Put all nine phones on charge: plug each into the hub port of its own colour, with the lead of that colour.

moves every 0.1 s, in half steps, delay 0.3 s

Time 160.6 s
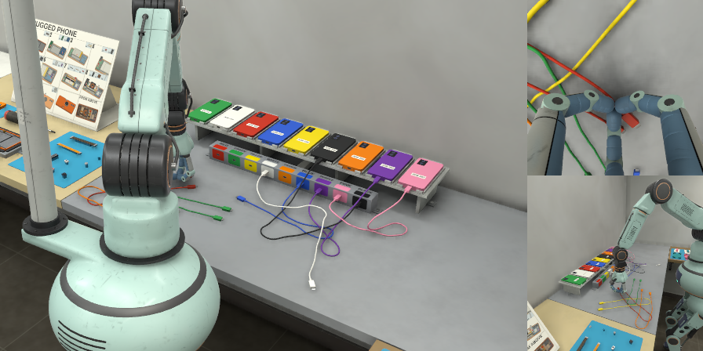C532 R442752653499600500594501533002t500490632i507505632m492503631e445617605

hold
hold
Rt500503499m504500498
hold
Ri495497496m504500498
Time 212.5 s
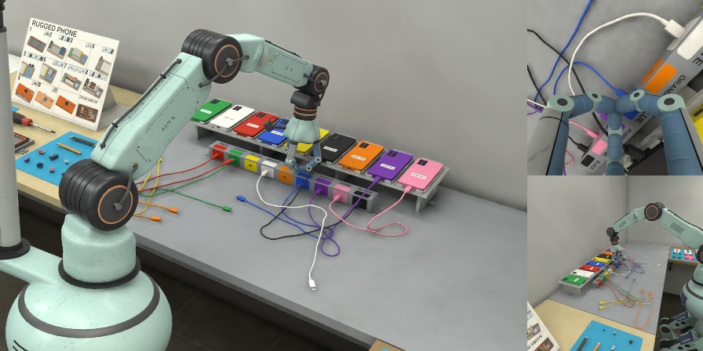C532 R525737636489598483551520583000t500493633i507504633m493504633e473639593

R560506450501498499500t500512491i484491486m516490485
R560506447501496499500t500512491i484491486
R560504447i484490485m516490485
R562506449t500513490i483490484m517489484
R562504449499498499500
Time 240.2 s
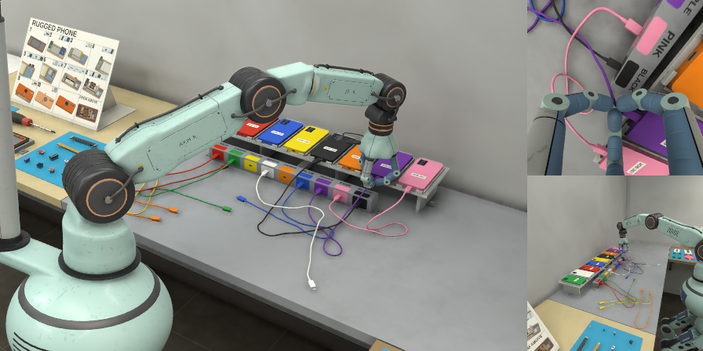C532 R570734615496600494557507582008t500487633i511505632m489506632e497656580

hold
Ri499500500
Ri498499500
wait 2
R500494500
R500484500i500499499m499501500
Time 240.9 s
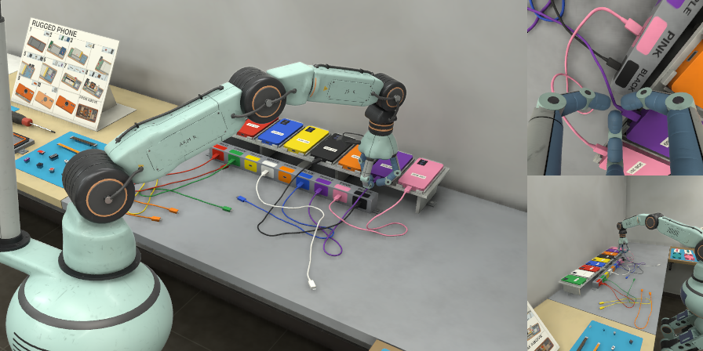C532 R570734615496600494557507582014t500485633i513508633m488507633e497656580

R494472500
R484466504
R459470527
R430476551
R415484565500498500500i500501501
R414492566
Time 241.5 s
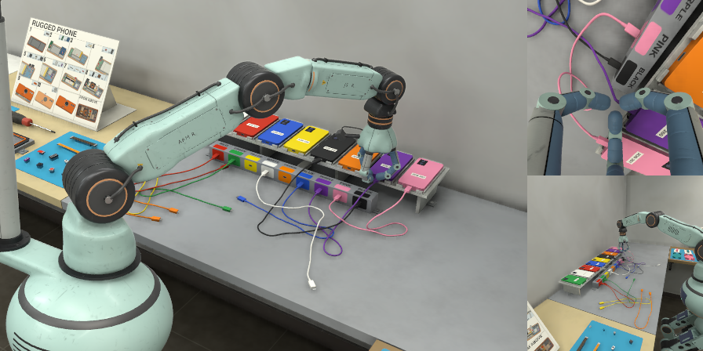C532 R569729616496600494557507582014t500485633i513507632m487508633e495651580

R418496565
R428496558
R449498542499498501500
R466498526
R485500511
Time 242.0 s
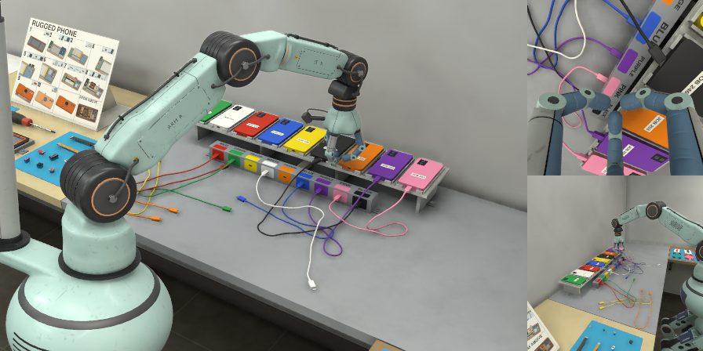C532 R547725632497600495556506583014t500485633i513508633m487508633e482637587

R497500503
hold
hold
R496506501
R490512501499502501500
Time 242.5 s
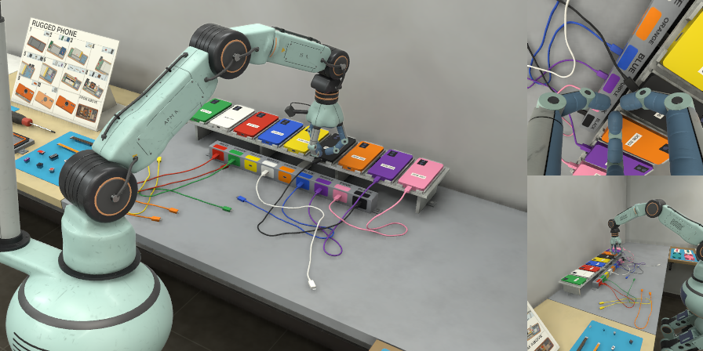C532 R539725639496600494555507583014t500485633i513508633m487508633e478635590

R486518502497502503500
R483524502496502504500
R483526502494502505500
R483526502491502505500
R484526504491502505500
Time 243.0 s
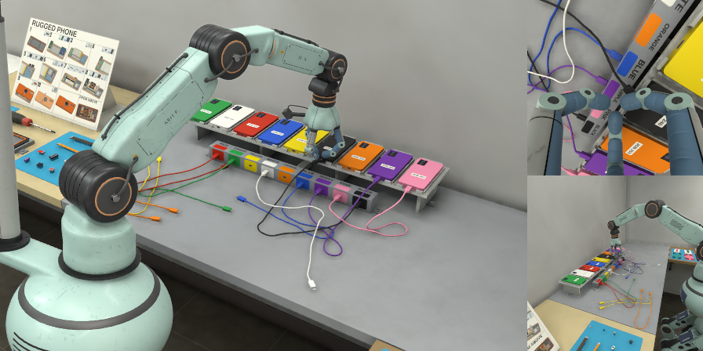C532 R537728639495600492556509582014t500485633i513508633m487508633e478636591

R487524504494502505500
R493520501496502504500
R499512501497502503500
R501506501
R501504501
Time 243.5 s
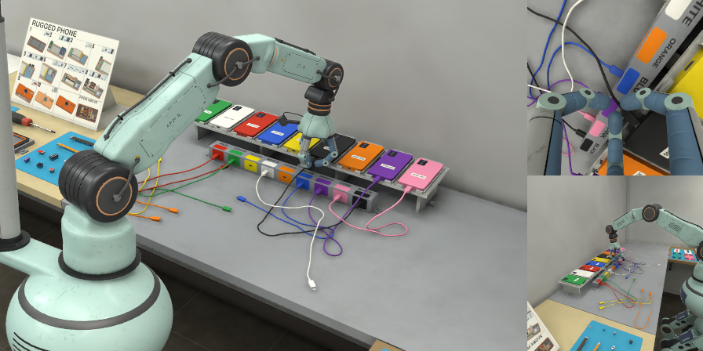C532 R532735640490598486557518580014t500485633i513508633m487508633e478641594

hold
R500502500
Rt500505500i495497500m504497500
R500500500
Rt500505500m504497500
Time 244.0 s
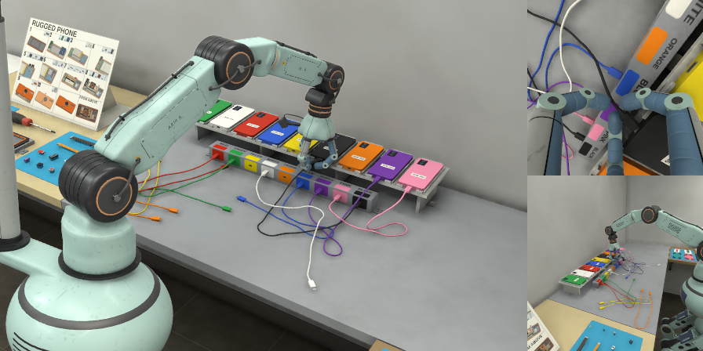C532 R533736640489598485557519580014t500485633i513508633m487508633e479643595

Rt500506499i499499499m499501499
Rt500506499
Rt500506499
Rt500503497i496497497m505498498
Rt500508493i488493491m512494493
